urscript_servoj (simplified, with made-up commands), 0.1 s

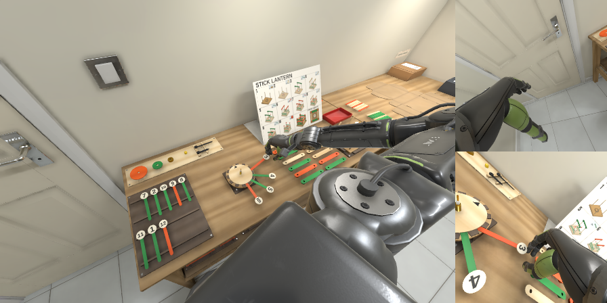R joints 78 106 -117 108 48 -15 39, 318 -527 32, 6 -1 -100, 99 -11 6, 18, tips 15 30 124, 23 63 125, 6 63 125, -10 40 66, -22 39 59. L joints -24 74 69 113 86 -100 8, 323 492 345, 0 0 -100, -100 0 0, 96, tips 15 12 123, 21 -106 124, 4 -106 125, -13 -107 122, -28 -104 102. Torso joints 444. Base. Head -41 48. Camera 79 -53 605, 51 -44 -74, -66 -75 0
right: servoj([1.3665, 1.8477, -2.0429, 1.8927, 0.8394, -0.2644, 0.6893])
right: rq_move(207)
right: set_thumb([0.015, 0.030, 0.124])
right: set_index([0.023, 0.063, 0.125])
right: set_middle([0.006, 0.063, 0.125])
right: set_ring([-0.010, 0.040, 0.066])
right: set_little([-0.022, 0.039, 0.059])
left: servoj([-0.4157, 1.2842, 1.2059, 1.9787, 1.4940, -1.7420, 0.1408])
left: rq_move(0)
left: set_thumb([0.015, 0.012, 0.123])
left: set_index([0.021, -0.106, 0.124])
left: set_middle([0.004, -0.106, 0.125])
left: set_ring([-0.013, -0.107, 0.122])
left: set_little([-0.028, -0.104, 0.102])
set_torso([0.444])
set_base([0.000, 0.000, 0.0000])
set_head([-0.7167, 0.8366])

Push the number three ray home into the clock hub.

right: servoj([1.4064, 1.8594, -2.0789, 1.9134, 0.7886, -0.2837, 0.7337])
right: set_thumb([0.015, 0.030, 0.125])
right: set_index([0.024, 0.063, 0.125])
right: set_little([-0.021, 0.039, 0.060])
left: servoj([-0.4157, 1.2834, 1.2061, 1.9779, 1.4938, -1.7421, 0.1394])
set_base([0.000, 0.000, -0.0001])
